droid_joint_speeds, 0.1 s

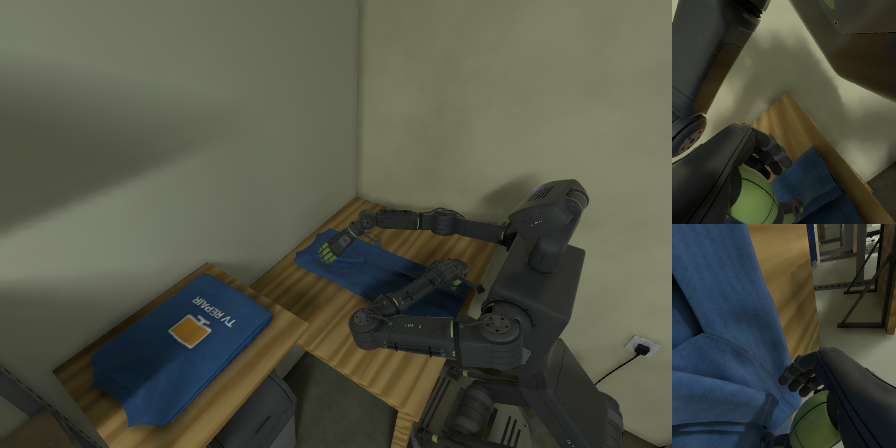R joints 74 8 -68 49 79 -47 -76, 698 22 841, 64 -2 -77, -6 100 -8, 56, tips 15 11 124, 21 82 126, 4 82 125, -12 82 122, -28 85 109. L joints 72 21 -85 136 55 -54 26, 220 -105 870, 2 -24 -97, 4 97 -24, 34, tips 15 -22 124, 21 -71 125, 4 -72 125, -12 -72 121, -28 -74 109. Torso joints 319. Base. Camera 64 775 1745, 50 -62 -60, -79 -61 -2

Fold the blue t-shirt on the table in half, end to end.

[-0.08, 0.01, 0.20, -0.10, 0.32, -0.07, -0.36, 0.42, 0.000, 0.000, 0.000, 0.000, 0.000, 0.000, 0.000, 0.000, 0.000, 0.000, 0.000, 0.000, 0.000, 0.000, 0.000, 0.35, -0.19, 0.17, -0.14, 0.57, -0.33, 0.13, 0.64, 0.000, 0.000, 0.000, 0.000, 0.000, 0.000, 0.000, 0.000, 0.000, 0.000, 0.000, 0.000, 0.000, 0.000, 0.000, 0.000, 0.000, 0.000, 0.00]
